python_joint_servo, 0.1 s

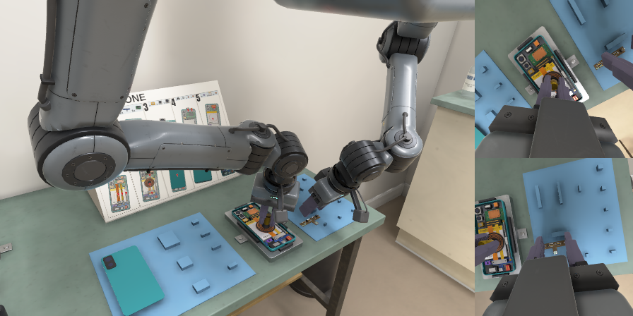R joints 40 32 -143 107 58 -69 79, 201 -169 36, 50 -1 -87, -1 -100 1, 42. L joints 23 19 -93 98 -18 -71 65, 221 -38 43, 27 -11 -96, -71 -70 -11, 14. Torso joints 618. Base. Camera -221 378 521, 71 -52 -47, -57 -82 4
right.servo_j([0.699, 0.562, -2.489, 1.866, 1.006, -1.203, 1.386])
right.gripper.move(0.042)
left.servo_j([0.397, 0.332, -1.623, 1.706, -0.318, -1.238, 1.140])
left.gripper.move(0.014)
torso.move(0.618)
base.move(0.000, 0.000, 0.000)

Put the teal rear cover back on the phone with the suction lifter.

right.servo_j([0.700, 0.561, -2.493, 1.869, 1.012, -1.205, 1.383])
left.servo_j([0.476, 0.242, -1.808, 1.645, -0.193, -1.376, 1.160])
left.gripper.move(0.000)
